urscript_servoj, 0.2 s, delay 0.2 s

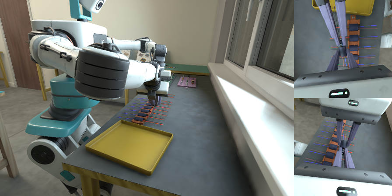R joints 84 48 -98 123 -95 39 -7, 393 -2 86, 12 68 -73, 99 -17 0, 10. L joints 90 27 -92 107 -89 82 -20, 402 46 73, -2 -10 -99, -98 18 0, 30. Torso joints 281. Base. Camera 349 -743 378, 1 94 -34, 100 1 3
servoj([1.4680, 0.8398, -1.7065, 2.1418, -1.6566, 0.6789, -0.1259]) # right
rq_move(235) # right
servoj([1.5664, 0.4732, -1.6133, 1.8682, -1.5502, 1.4299, -0.3548]) # left
rq_move(195) # left
set_torso([0.281])
set_base([0.000, 0.000, 0.0000])

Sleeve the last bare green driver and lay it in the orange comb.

servoj([1.4852, 0.8010, -1.7295, 2.1252, -1.6750, 0.6623, -0.0918]) # right
rq_move(240) # right
rq_move(201) # left
set_base([0.000, 0.000, -0.0004])
